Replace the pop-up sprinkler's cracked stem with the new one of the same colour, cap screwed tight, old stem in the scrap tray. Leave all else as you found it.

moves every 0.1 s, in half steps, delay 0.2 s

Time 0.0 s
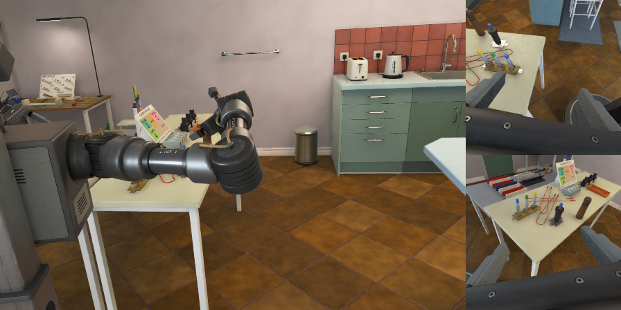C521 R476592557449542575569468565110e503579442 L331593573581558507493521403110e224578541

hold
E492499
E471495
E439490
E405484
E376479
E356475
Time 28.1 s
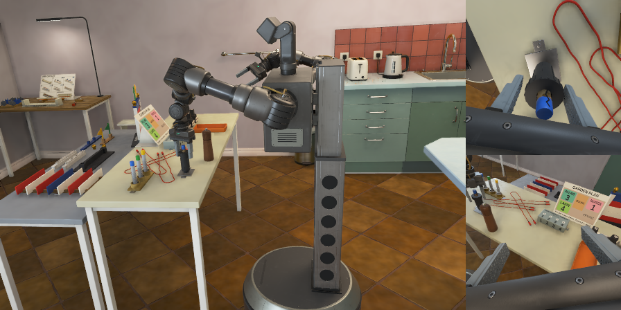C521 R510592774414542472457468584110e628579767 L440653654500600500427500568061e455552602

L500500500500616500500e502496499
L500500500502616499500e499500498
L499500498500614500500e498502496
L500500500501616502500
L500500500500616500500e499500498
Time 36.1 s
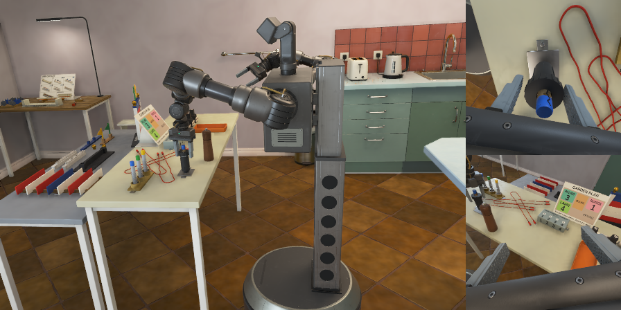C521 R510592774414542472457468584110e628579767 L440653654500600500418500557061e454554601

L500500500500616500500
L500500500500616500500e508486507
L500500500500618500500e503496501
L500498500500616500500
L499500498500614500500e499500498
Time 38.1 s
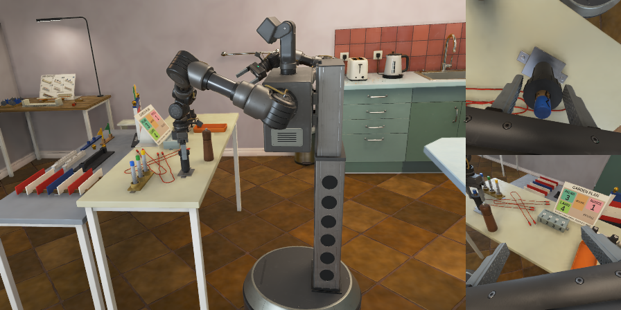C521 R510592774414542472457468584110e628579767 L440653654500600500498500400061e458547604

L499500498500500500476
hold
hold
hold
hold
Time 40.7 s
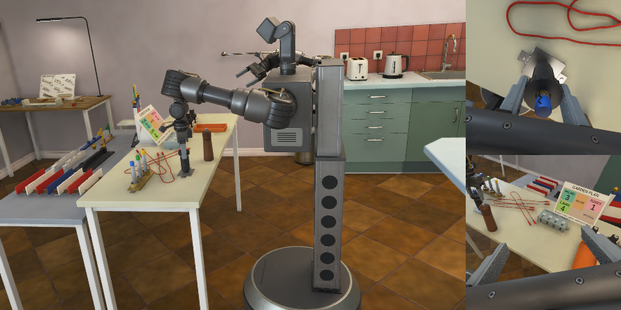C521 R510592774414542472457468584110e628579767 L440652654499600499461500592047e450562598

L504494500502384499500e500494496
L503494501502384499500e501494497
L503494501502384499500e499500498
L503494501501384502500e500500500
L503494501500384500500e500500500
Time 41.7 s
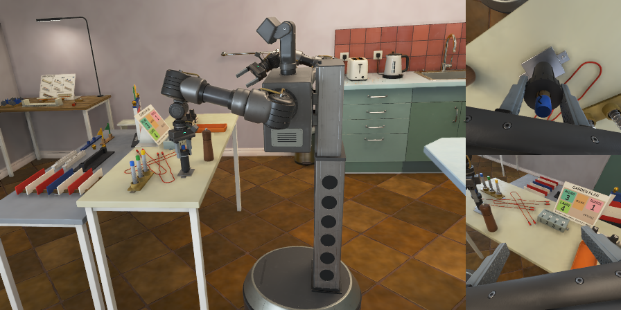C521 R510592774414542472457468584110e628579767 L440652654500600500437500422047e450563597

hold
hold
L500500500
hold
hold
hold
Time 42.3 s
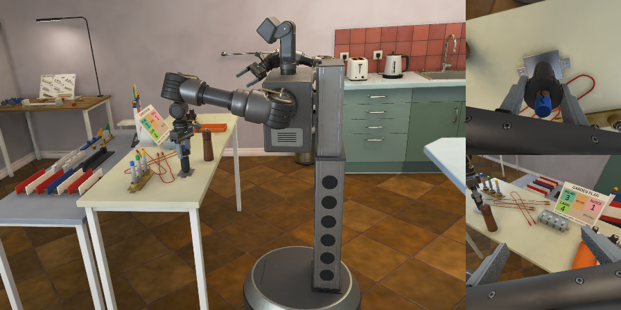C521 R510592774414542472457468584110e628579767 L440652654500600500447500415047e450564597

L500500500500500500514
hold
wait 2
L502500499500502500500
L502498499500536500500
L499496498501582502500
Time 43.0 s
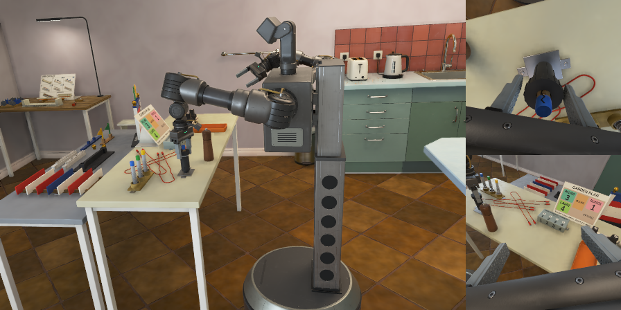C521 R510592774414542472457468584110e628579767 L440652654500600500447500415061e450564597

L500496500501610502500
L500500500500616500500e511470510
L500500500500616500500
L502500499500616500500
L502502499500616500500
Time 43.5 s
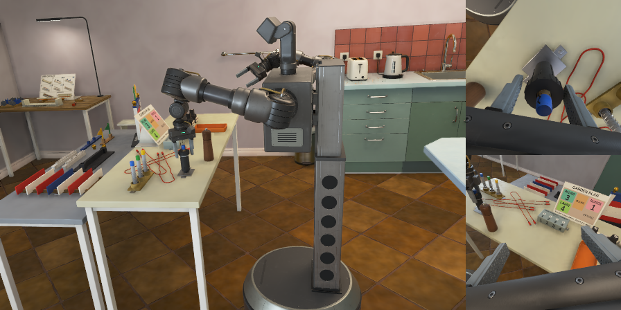C521 R510592774414542472457468584110e628579767 L440652654500600500403500477061e452558598

L500502500500616500500e515472513
L499500498501616502500
L500498500501618502500
L500500500500616500500
L500500500500616500500
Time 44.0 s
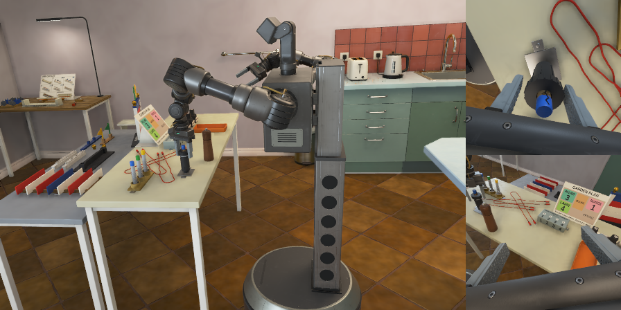C521 R510592774414542472457468584110e628579767 L440652654500600500431500572061e455552601

L500500500500616500500e508486507
L500498500500618500500e501498502
L499500498500616500500e499500498
L499500498500616500500e500500500
L500500500501616502500e500500500
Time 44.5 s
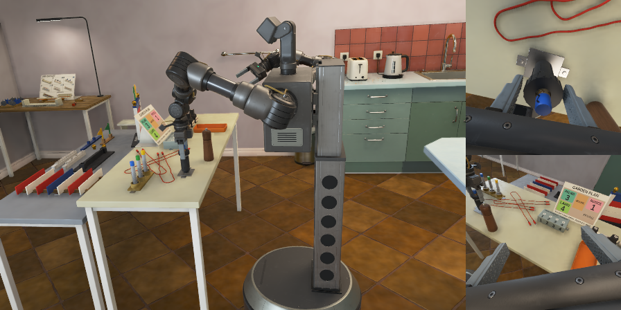C521 R510592774414542472457468584110e628579767 L440652654500600500528500596061e456549603

L500500500501616502500
L500500500500614500500e500500500
L500498500500616500500e496506495
L500500500500616500500e496504497
L499500498500616500500e499500498
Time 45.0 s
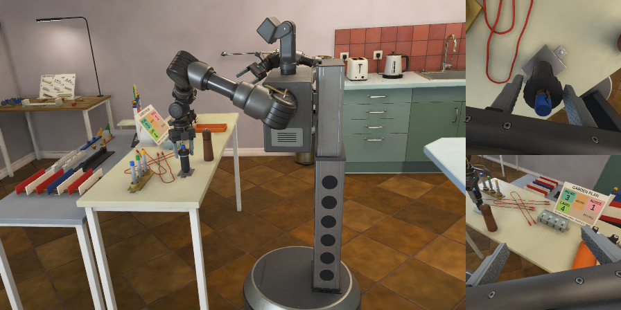C521 R510592774414542472457468584110e628579767 L440652655500600500597500525061e456549603

L502500499500618500500e501498502
L502500499500618500500e500500500
L500500500500616500500e500500500
L499500498500614500500e504496503
L499500498500616500500
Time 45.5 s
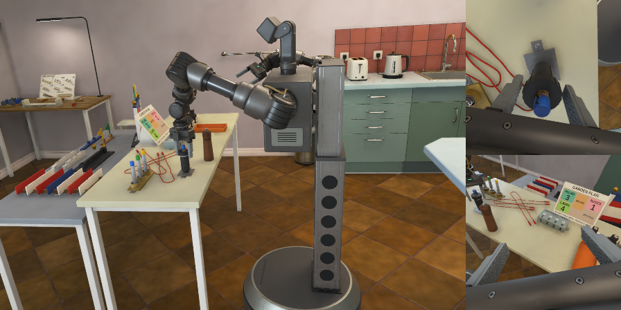C521 R510592774414542472457468584110e628579767 L440652654500600500571500429061e456549603

L500498500500614500500
L500498500500580500500
L500500500500534500500
L500500500500508500500
L500500500500500500476
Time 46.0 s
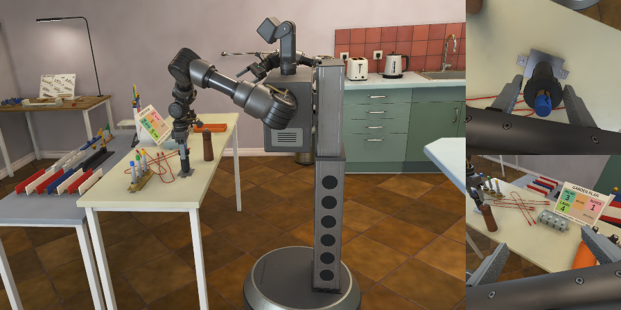C521 R510592774414542472457468584110e628579767 L440652654500600500492500400061e459546605

hold
hold
hold
hold
hold
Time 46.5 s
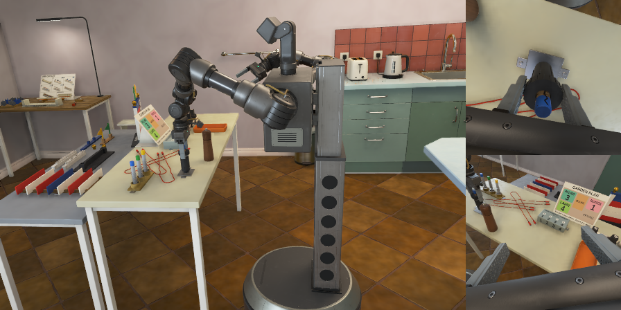C521 R510592774414542472457468584110e628579767 L440652654500600500491500400048e459546605

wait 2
L500498500500454500500
L500498500500408500500
L499496498500386500500
L499496498500384500500
L499496498500384500500
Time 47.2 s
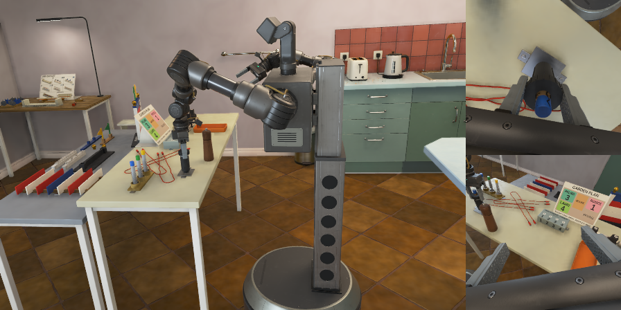C521 R510592774414542472457468584110e628579767 L440652655500600500532500405047e458547604

L499494498500384500500
L501494497500384500500
L501494497500384500500
L501494497500382500500
L503494496500382500500
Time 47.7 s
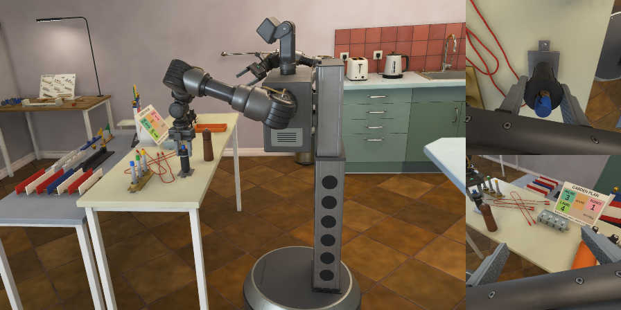C521 R510592774414542472457468584110e628579767 L440652655500600500599500490047e453556599

L503494496500384500500
L503494496500384500500e492518493
L503494496500384500500e499502498
L504494498500384500500
L504494498500384500500e502494499
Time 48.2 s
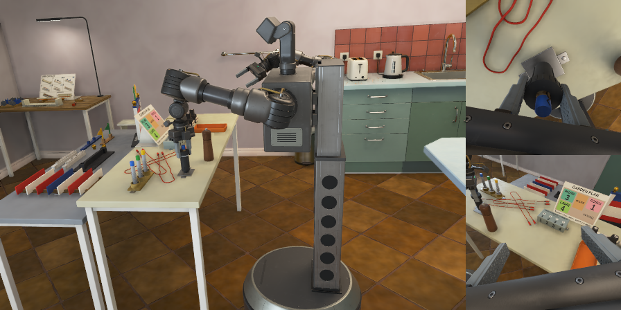C521 R510592774414542472457468584110e628579767 L440652655500600500559500581047e450561598

L504494498500382500500
L504498498500384500500e502492499
L503502501500384500500
L502500499499384498500e503494501
L502500499502384499500
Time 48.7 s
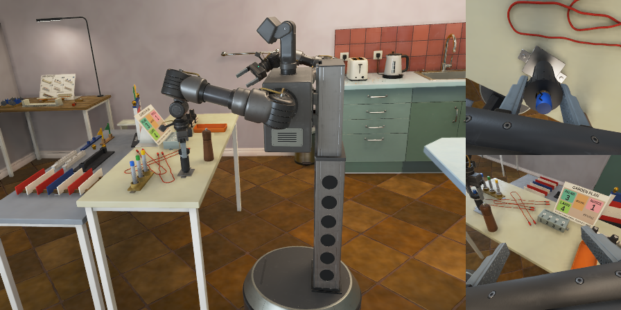C521 R510592774414542472457468584110e628579767 L440651654499600500460500592047e450561597

L502498499500384500500e502494499
L502500499500384500500e501496502
L500498500500384500500e503490501
L501500502500384500500e500502500
L500500500500382500500e500500500
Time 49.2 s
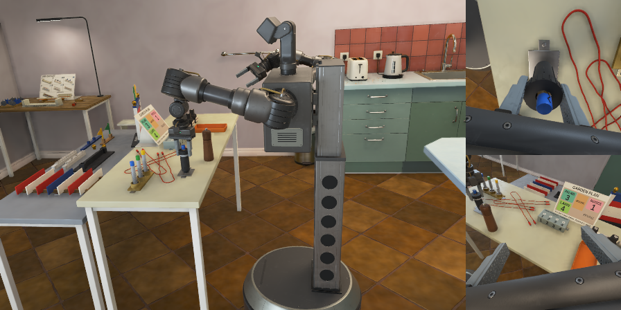C521 R510592774414542472457468584110e628579767 L440651654500600500401500513047e450561597

L500500500500384500500
L500498500502384499500e499500498
L499500498502392499500
L499498498500428500500e499502498
hold
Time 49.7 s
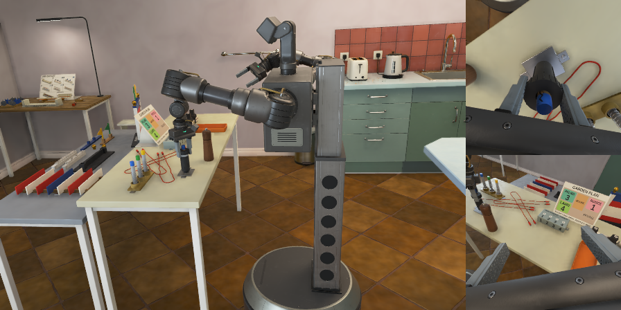C521 R510592774414542472457468584110e628579767 L440651654500600500437500422047e450562597

hold
hold
R482508489496500495500 L503484501
R460516475489500492494 L503464501
R430530458482498484500 L500438500e514452496
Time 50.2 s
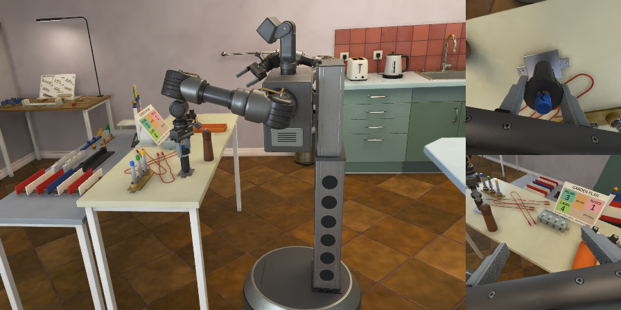C521 R509592773414543472457469585110e627579768 L440650654500600500448500415047e450561597

R410540445475498479489 L498424496e523428492
R397546431473498475500 L493420479501502506500e520424473
R396546423475500474496 L487426458504504514500e514434445
R400542414479500474500 L479448426505506524500e503452412
R405538405481500474495 L473466404506506532500e501462394
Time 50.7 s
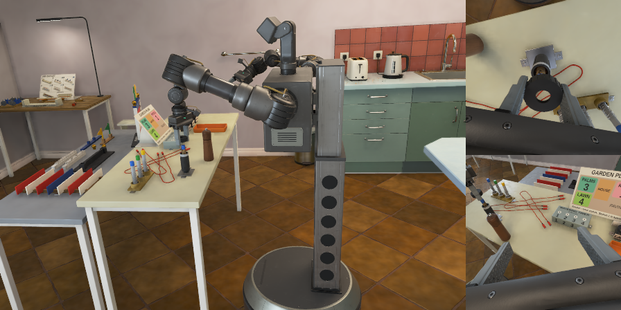C521 R486603759423551461452495588095e602578784 L439632651495600501446498416047e454546591

R413536399486502474500 L471478395508508536500e501472385
R419538397490502474495 L471480395508508536500e508478384
R427534391494502474500 L472478396506508537500
R434532387498504477494 L472476396505508535500
R442530381503504479500e323504475 L472476396505508535500
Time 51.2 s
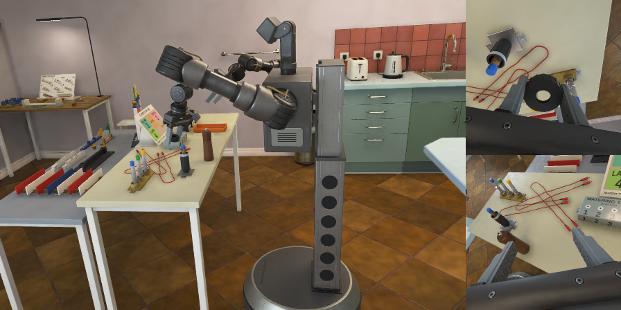C521 R466612736435561455454516587085e570583793 L433626628468594508443488418047e455539568

R449530376507504481495e324492459 L473478400505508535500
R456526373508506485500 L480482419505506529500
R462526372510506489494e337466420 L486486442503504521500
R470524370515506493500e348432405 L493492470501502513500
R478520371514506498493e364408387
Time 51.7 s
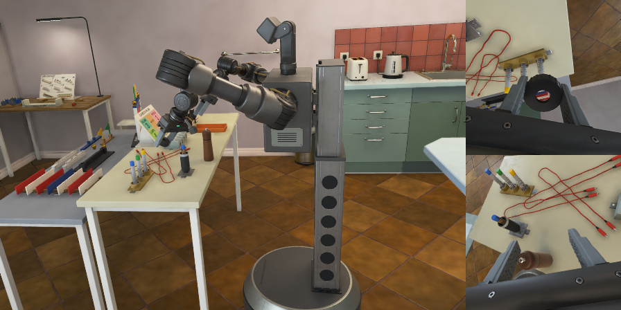C521 R451620701445574461462519590068e516582780 L426620603442580516444475421047e461541537

R487516369515506504500e375402369 L499498498500500500500
R496518369515504508495e389404347
R502520371513500514500e407406329
R507526387512500516500e427430333
R507538426508500512500e452466373
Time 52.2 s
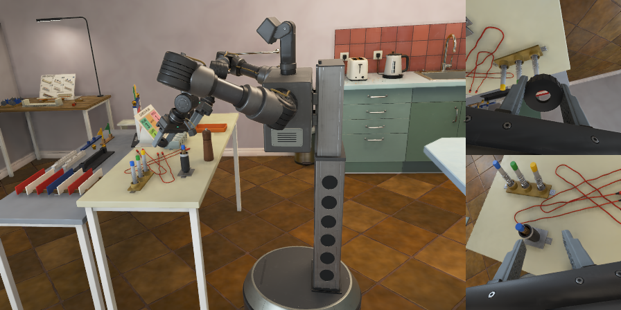C521 R448625668440576473465505594056e485558745 L426620601441579516444474422047e462541535

R505544463e473492429
R500530491e491502476
hold
hold
hold
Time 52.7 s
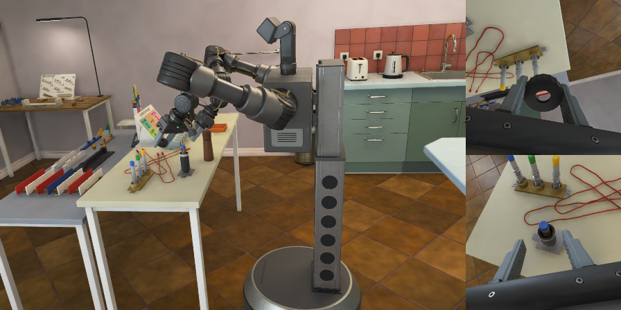C521 R448633657436573476465500594056e478554726 L426620601441579516444474422047e462541535

hold
hold
R488516497501500502494
R474532492501500502487 L501500502
R463544486
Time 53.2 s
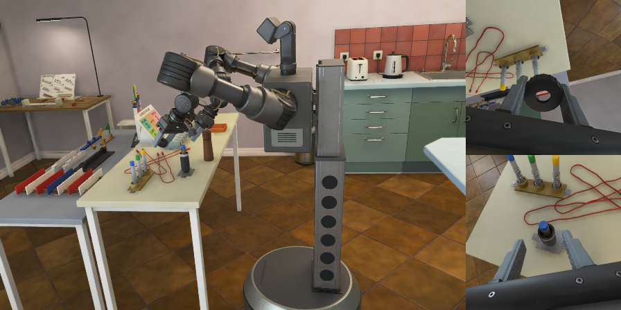C521 R447634657436573476465500594056e478555726 L426620601441579516444474422047e462541535

R458546486500498500489
R464542488
R473532490
R488516493
R496504497
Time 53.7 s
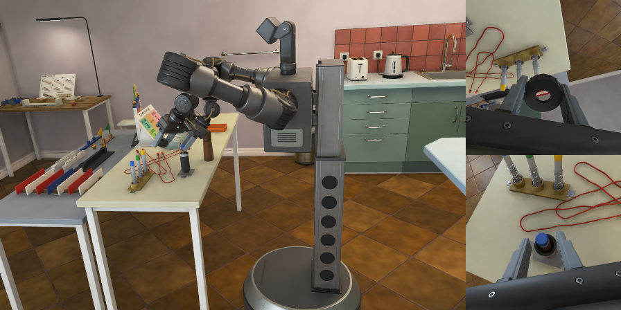C521 R438645654436573476464500593039e475568727 L426620602441579516444474422047e462541535

hold
hold
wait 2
R500500500500500500461
hold
hold
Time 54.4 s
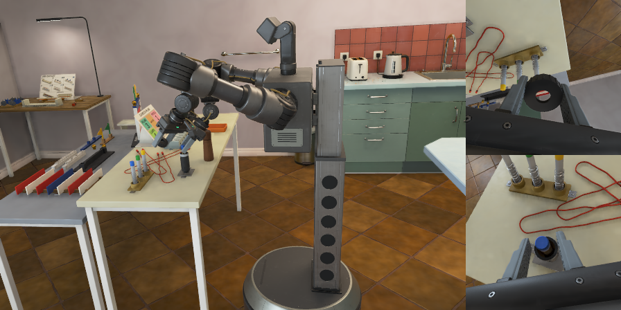C521 R438645654436573476464500593039e474569727 L426620601441579516444474422047e462541535

hold
hold
hold
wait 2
R500476500
R500452500
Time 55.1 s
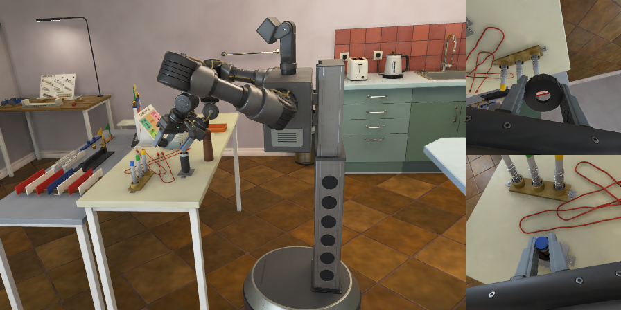C521 R438645654436573476464500593016e474569727 L426620601441579516444474422047e462541535

R500426500
R500414500e521426501
R501406502498502501500e528418503
R500410509496506500500
R499436531488516497500
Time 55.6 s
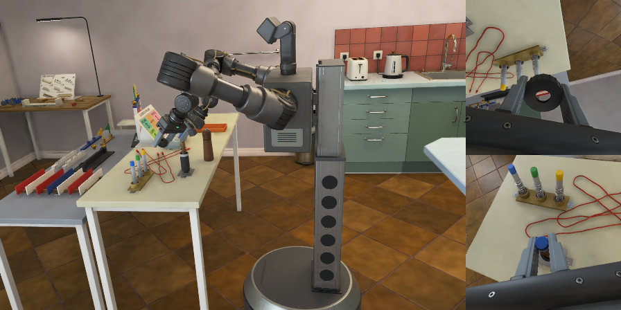C521 R438627654436573476465500593016e479554727 L426620601441579516444474422047e462541535

R498470556480528494500
R497494579472538493500
R497504588470544492500
R498506589468546493500
R497506588468548493500
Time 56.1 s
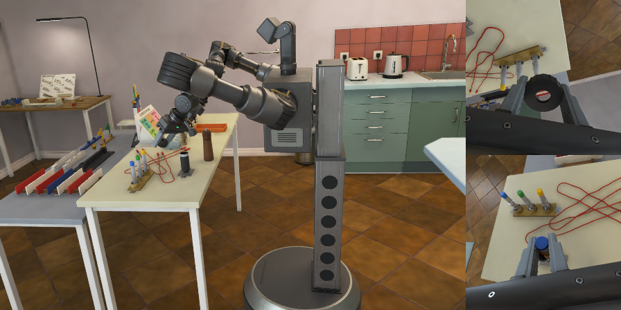C521 R437619669433572479490519598016e486550741 L426620602441579516444474422047e462541535

R497506588468546493500e539514565
R499508589468546493500
R504506589468546493500
R506508590466546494500
R510508588467546496500
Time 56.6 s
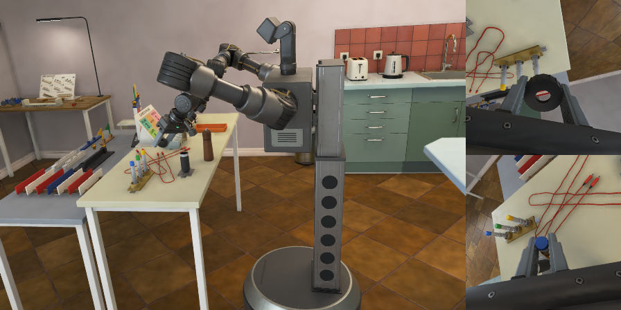C521 R437620692431571487531546583016e496555758 L426620601441579516444474422047e462541535

R512510587468546497500
R516508587468546497500e560520558
R520510586466544498500e566522557
R525510586466544498500e569526554
R527512587465546501500e572530550
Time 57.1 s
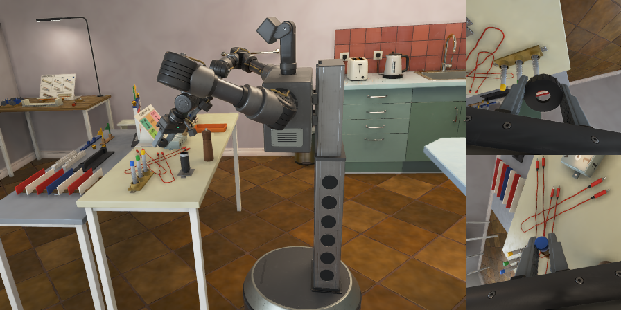C521 R441623714429570494560565547016e512561774 L426620601441579516444474422047e462541535

R529512586465546501500e577528548
R528512584465544501500
R531512585467544500500
R531512585467546500500
R531512585466546503500
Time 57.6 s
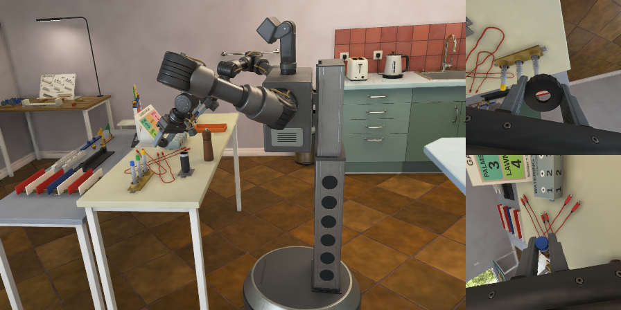C521 R448626736428569501569572498016e532569786 L426620601441579516444474422047e462541535

R531514585466546503500
R529518586466544503500
R527520587466544503500
R526522585467544504500
R525526586466546507500
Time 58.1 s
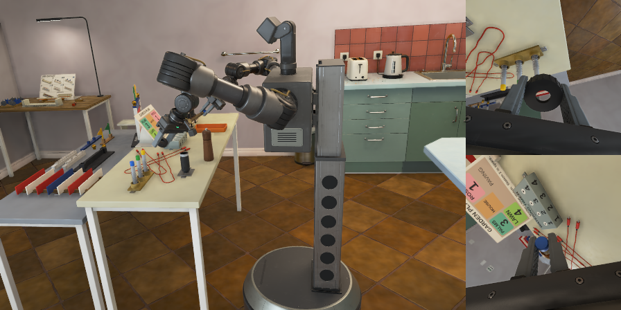C521 R456630759429569509557565450016e552578792 L426620601441579516444474422047e462541535

R522528585466546507500
R523530587466544507500
R520534586467544509500
R518536586467544511500
R518538586467544511500
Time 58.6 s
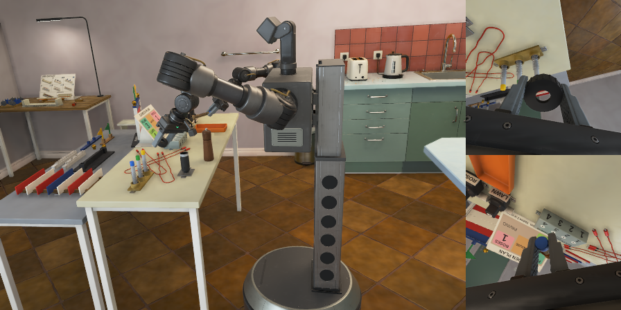C521 R461638781430569516525546415016e568584793 L426620602441579516444474422047e462541535

R518540586467546511500
R517540585467546511500
R517538585467544509500
R518538582467542511500
R518536576471540509500
